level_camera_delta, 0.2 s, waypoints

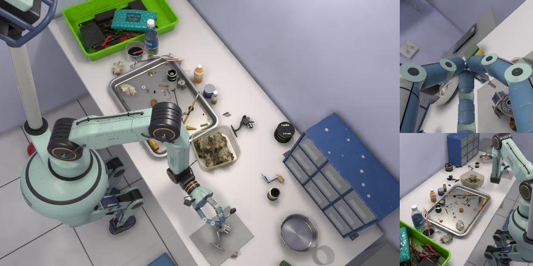R 181 1395 342, 64 -5 -77, -13 98 -17, 6, tips 0 -11 146, 10 5 146, -9 5 145. Camera 1513, 7 89 45, 100 -7 0

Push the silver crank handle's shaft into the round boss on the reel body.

R502516492498497501494t501512494i484490489m513494492
